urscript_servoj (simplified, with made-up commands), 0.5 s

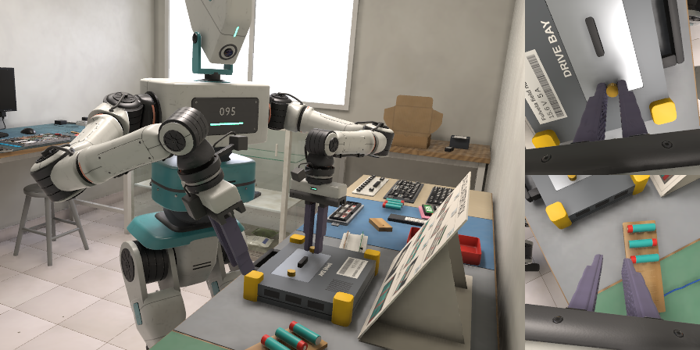R joints 68 43 -47 82 -91 98 -49, 541 -216 150, 5 42 -91, 99 -12 0, 28. L joints 77 34 -82 114 -99 95 8, 390 108 61, 0 0 -100, -94 -34 0, 16. Torso joints 327. Base. Camera 1172 -663 492, -77 59 -23, 60 80 5
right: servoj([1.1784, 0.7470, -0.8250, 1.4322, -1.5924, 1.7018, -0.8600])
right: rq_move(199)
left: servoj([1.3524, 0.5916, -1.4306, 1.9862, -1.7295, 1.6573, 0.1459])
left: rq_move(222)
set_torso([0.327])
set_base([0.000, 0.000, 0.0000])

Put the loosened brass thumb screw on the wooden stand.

left: servoj([1.3588, 0.5883, -1.4265, 1.9878, -1.7237, 1.6656, 0.1568])
left: rq_move(232)
set_base([0.000, 0.000, -0.0001])
